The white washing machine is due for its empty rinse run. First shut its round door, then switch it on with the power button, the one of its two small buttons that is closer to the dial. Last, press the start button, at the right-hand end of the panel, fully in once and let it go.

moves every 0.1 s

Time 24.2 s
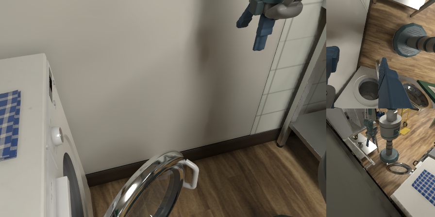C543 R567605426501600499529499404090e589458387

R501499499500500500470
R499501498500501500500
R496505495501502501460
R491512490503504502460
R485520483504507503460
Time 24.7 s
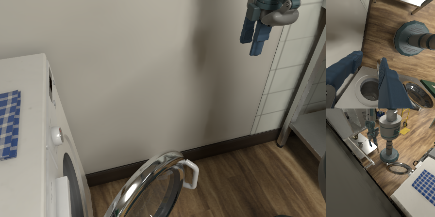C543 R564609424499600502524502403041e587459387

R480527476504509504460
R477532471504510505469
R476534467505511506500
R477534465504511507500
R478533463503510507500
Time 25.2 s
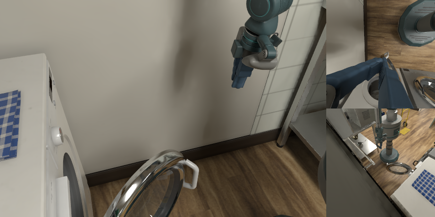C543 R551627408491599510505511401000e571469387

R477533462502509507500
R477533461502508508500
R478534461501508509500
R479534461500507510500
R478534462500507510500
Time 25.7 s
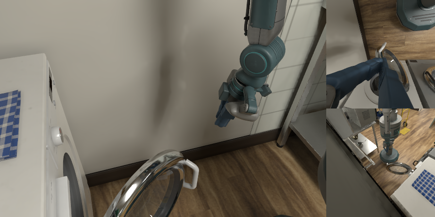C543 R539646388480597515488513402000e550486382

R477534463500506511500
R476534464499506512500
R475535466498505513500
R473535469498505514500
R471535475498506515500
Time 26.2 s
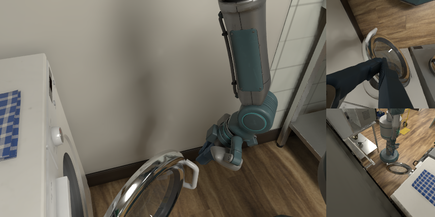C543 R525665371461591517475508403000e532511369

R468533484498507516500
R469526497499507515500
R472516510499506513500
R474507519500503511500
R476502522501501508500
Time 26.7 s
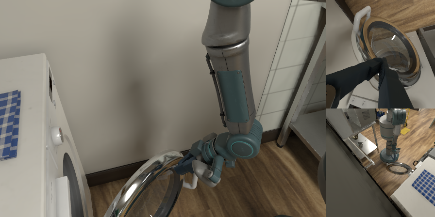C543 R509676374444580521465500406000e528531366

R477500522502499506500
R476499521502498505500
R470499523503498506500
R465499524503498507500
R460499524503498508500
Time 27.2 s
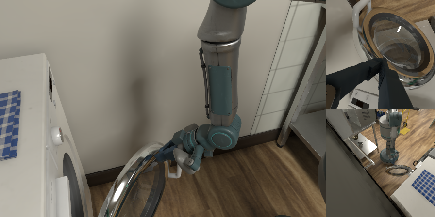C543 R494676386435573522468500405000e531534373

R456498523503498509500
R455498520503498509500
R454498518502498508500
R453498514502497508500
R452498511503497509500
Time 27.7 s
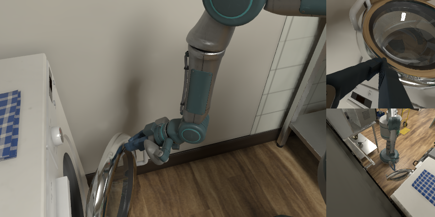C543 R468677396424561522472500404000e532543374

R453498507503498509500
R454498504502498508500
R458498501502498507500
R465498499502498507500
R472498497501499506500
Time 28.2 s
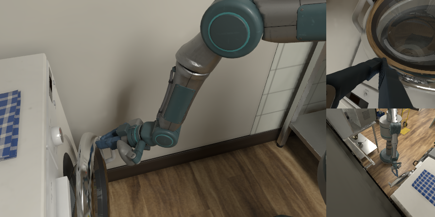C543 R446677398416549521476500403000e532556370

R478498497501499504500
R482498497501499503500
R486498497500499503500
R490498497
R492498497501500502500
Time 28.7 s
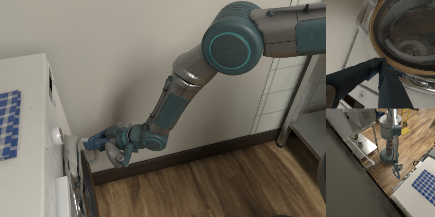C543 R437677397413545521477500403000e533563367

R494498498
hold
hold
hold
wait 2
R502497499
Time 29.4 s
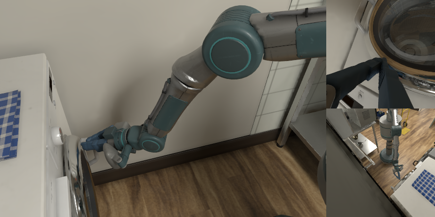C543 R436677397413544521477500403000e533564366

hold
hold
hold
R503493503500500502500
R506486507501500504500
R506475514501500506500
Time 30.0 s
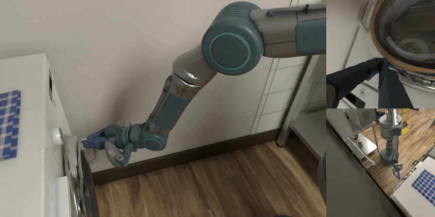C543 R437674398412541521477500403000e533562367

R504465519502501508500
R499457523503501511500
R493454522503501512500
R487454520503501512500
R482455517503501512500
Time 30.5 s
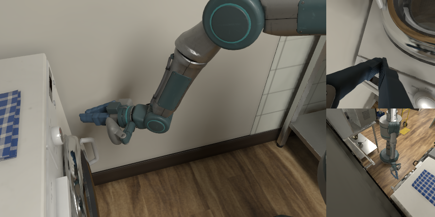C543 R435653409406524524475500403000e534553373

R479464512502501510500
R477472506502501509500
R479483500502501507500
R482490497501500505500
R486495495
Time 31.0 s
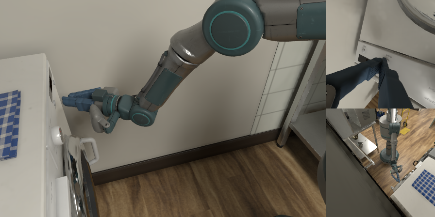C543 R423642412404510526474500403000e534557372

R489497495
R492499496
R494498497
R496497498
R500498499500501500500
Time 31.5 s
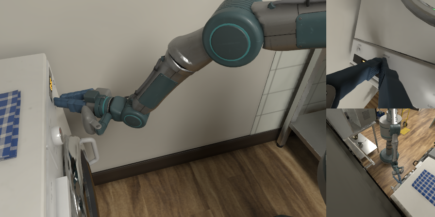C543 R418641411404509526474499403000e534560369

R507498504500502498500
R513498512499502496500
R514498524498503493500
R510498533497504491500
R502497537497505491500
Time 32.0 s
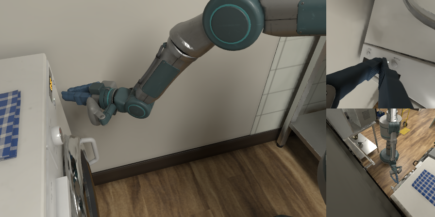C543 R423641420406519530469499405000e534553374

R494498537497505491500
R486498533497505491500
R483498528497505491500
R485498516497504493500
R489497505498502496500
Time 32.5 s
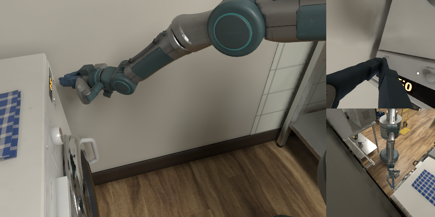C543 R416642436413534536462499408000e537560376

R494497499500501498500
hold
hold
hold
hold
hold
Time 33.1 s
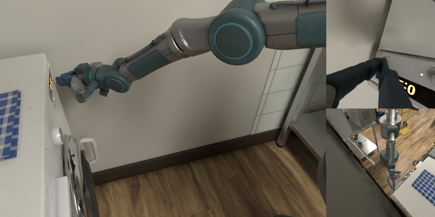C543 R414642437414536537461500408000e537563375

R503497498
hold
R502496498
R502497498
hold
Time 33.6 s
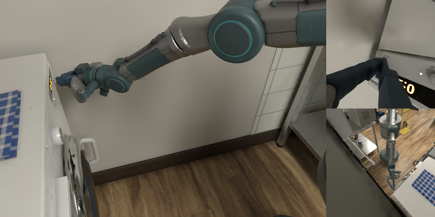C543 R414641436414536537461500408000e537562375

hold
R502496499
Re498499501
Re496497502
Re496497502
Re496497502
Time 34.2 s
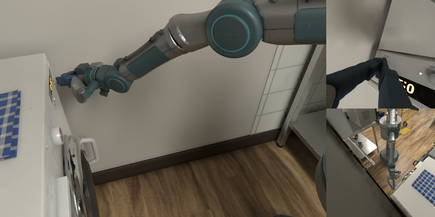C543 R414641436414536537461500408000e535559376

Re496498501
Re497500501
R501498499e498502501
Re499503500
Re499504500
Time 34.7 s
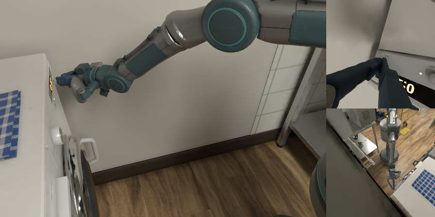C543 R414642436414536537461500408000e534557377

R501497499
hold
hold
hold
hold
hold
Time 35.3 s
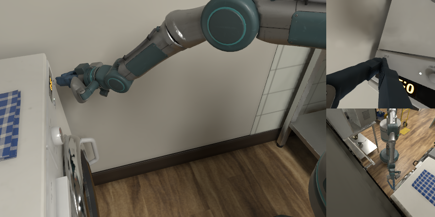C543 R414641436414536537461500408000e534557377

R501499500
R500500501
R499502501
R498502501
R497501500
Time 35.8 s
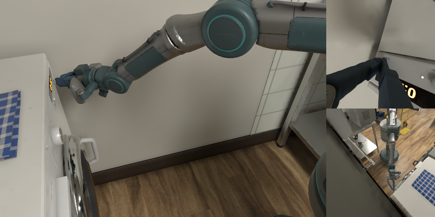C543 R413643437414536537461500408000e534560377

R497499498
R496498497
R496497497
R496497497
R494497497
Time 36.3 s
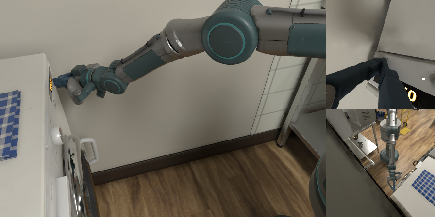C543 R411643437414536537461500408000e534563376

R502498499500500500500
hold
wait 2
R501498498
hold
R503498499
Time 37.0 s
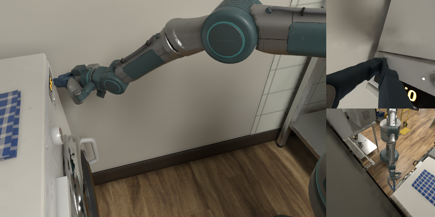C543 R411643437414536537460500408000e534563376

R511497501
R522497503
R536495503
R546495501500500500530
R550494497
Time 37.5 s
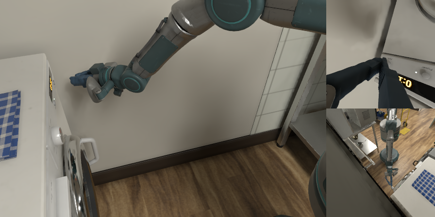C543 R428642437414536537461500408000e535548380

R549494493500500500540
R546493490500500500540
R541493489500500500540
R531494492500500500540
R519496494500500500535
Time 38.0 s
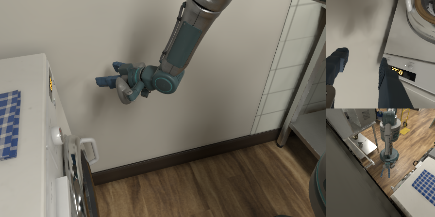C543 R448639433414536537460500408087e539532384

R508497497
hold
hold
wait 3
R501499500
hold
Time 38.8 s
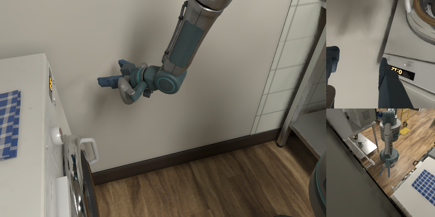C543 R449639432414536537460500408090e540531384

R501499500
hold
hold
hold
hold
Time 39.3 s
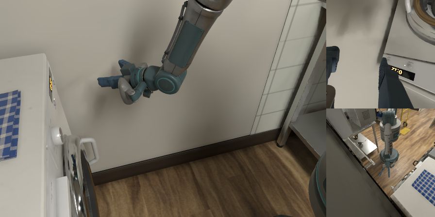C543 R449639432414536537460500408090e540531384

hold
hold
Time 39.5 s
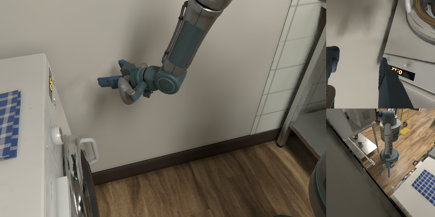C543 R449639432414536537460500408090e540531384

hold
hold
hold
hold
hold
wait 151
done
